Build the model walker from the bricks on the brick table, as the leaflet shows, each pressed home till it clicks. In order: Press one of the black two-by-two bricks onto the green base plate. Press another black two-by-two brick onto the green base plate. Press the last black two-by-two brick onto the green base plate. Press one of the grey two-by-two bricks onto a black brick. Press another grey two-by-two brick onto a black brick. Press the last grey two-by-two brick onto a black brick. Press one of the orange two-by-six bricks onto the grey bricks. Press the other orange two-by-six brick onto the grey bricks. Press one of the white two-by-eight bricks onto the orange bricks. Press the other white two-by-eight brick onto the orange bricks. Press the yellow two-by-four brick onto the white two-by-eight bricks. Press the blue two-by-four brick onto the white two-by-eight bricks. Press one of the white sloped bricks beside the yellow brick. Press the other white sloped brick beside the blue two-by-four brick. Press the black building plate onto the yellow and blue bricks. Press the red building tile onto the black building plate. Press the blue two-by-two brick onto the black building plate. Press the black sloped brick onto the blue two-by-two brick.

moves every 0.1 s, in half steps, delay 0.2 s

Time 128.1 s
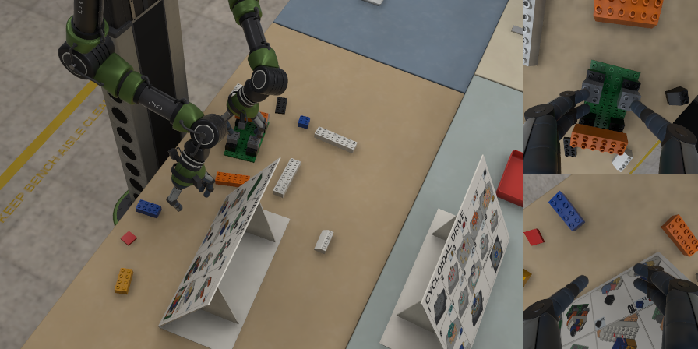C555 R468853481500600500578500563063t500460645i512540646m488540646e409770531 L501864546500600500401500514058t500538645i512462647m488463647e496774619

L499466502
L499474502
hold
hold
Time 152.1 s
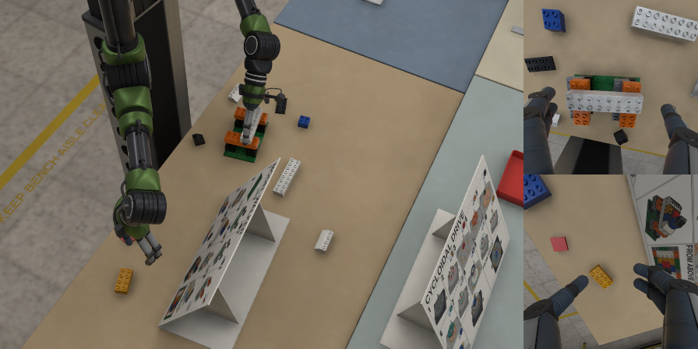C555 R437852441504599490571490430063t500460645i512540646m488540646e434775519 L511853547503600502465503406126t500581642i512418642m488418642e488767641

R449532453500600494500 L582530384497510503500t500501500
R456524462502586494500 L576532395494504504500
R464516471504572495500 L568530407494502506500
R471510479504554495500 L552532429494500506500
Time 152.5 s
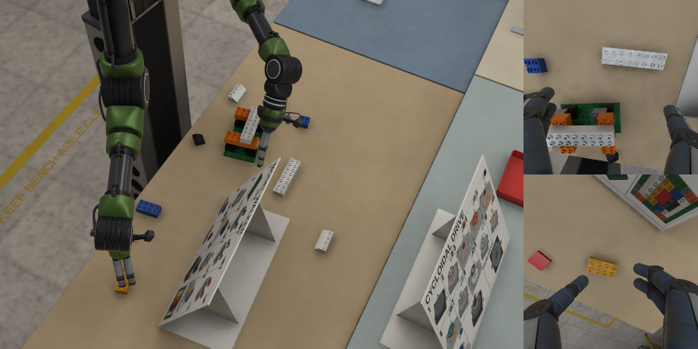C555 R428859432500599487519487403063t500460645i512540646m488540646e434774506 L524856529503600504457505410126t500583641i512418642m488418642e493774620

R479506487503538497500 L537536449494500504500
R489502494503522499500 L520538473
R494500498 L510532491
L503520499
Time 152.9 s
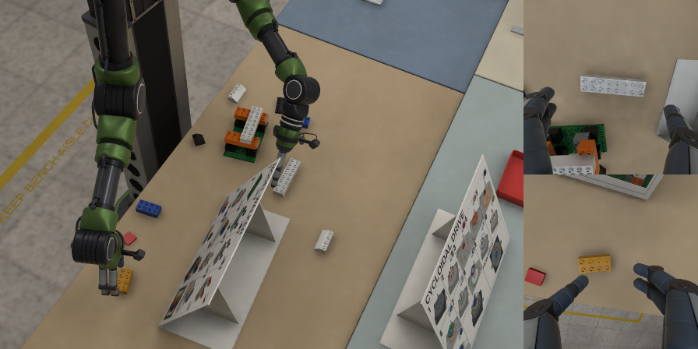C555 R423861428499599489488489401063t500460645i512540646m488540646e432773498 L532862517500600501456501410126t500583641i512418642m488418642e501775604

hold
L499502502
hold
hold
